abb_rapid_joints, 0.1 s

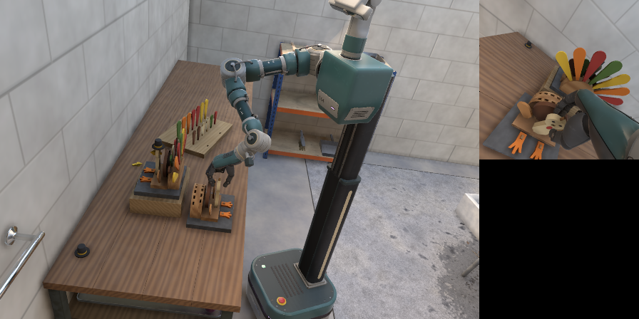R joints 78 14 -112 102 38 -90 126, 497 30 148, 4 -2 -100, 90 -43 4, 28, tips 15 25 125, 24 68 126, 6 69 125, -10 40 63, -21 39 58. Torso joints 862. Base. Camera 907 1035 960, -36 -76 -54, -93 35 13
MoveAbsJ [77.7,14.0,-112.4,101.6,38.2,-90.3,125.8], vmax, fine, tool0;
g_MoveTo 28.3;
Set_thumb [14.8,25.2,124.7];
Set_index [24.1,68.4,125.6];
Set_middle [6.2,68.6,125.0];
Set_ring [-9.7,40.1,63.1];
Set_little [-21.4,39.2,58.4];
Set_torso [861.7];
Set_base [0.0,0.0,0.0];

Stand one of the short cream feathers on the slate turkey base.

Set_thumb [14.6,25.4,124.7];
Set_index [24.5,68.9,124.9];
Set_middle [6.2,68.7,125.0];
Set_ring [-9.7,40.1,65.7];
Set_little [-21.4,39.1,59.9];
